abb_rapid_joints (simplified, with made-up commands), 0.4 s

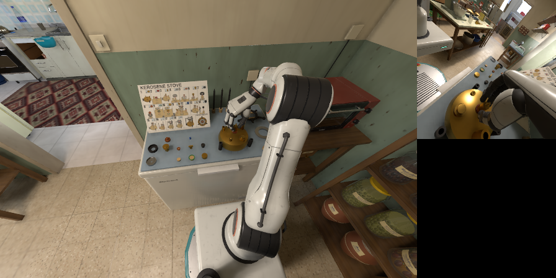R joints 22 26 88 -2 105 -161, 558 -91 142, -1 -1 -100, -14 99 -1, 20, tips 21 44 176, 34 86 178, 9 85 178, -14 57 93, -30 55 85. Torso joints 495. Base. Head -8 50. Camera 18 145 708, 64 -9 -77, -14 -99 0
MoveAbsJ [22.0,26.1,88.0,-2.4,105.4,-160.5], v10, fine, tool0;
g_MoveTo 20.0;
Set_thumb [21.5,44.2,176.3];
Set_index [34.0,86.3,177.9];
Set_middle [8.8,84.7,178.3];
Set_ring [-13.7,57.1,93.3];
Set_little [-30.4,55.4,84.7];
Set_torso [495.5];
Set_base [0.0,0.0,0.0];
Set_head [-8.1,50.0];

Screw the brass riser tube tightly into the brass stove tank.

MoveAbsJ [24.6,19.4,97.7,10.6,89.6,-141.6], v150, fine, tool0;
g_MoveTo 10.9;
Set_thumb [21.6,49.1,176.3];
Set_index [34.0,78.5,177.9];
Set_middle [8.8,83.7,177.3];
Set_ring [-13.8,57.1,93.0];
Set_little [-30.1,55.5,84.4];
Set_base [0.0,0.1,0.0];
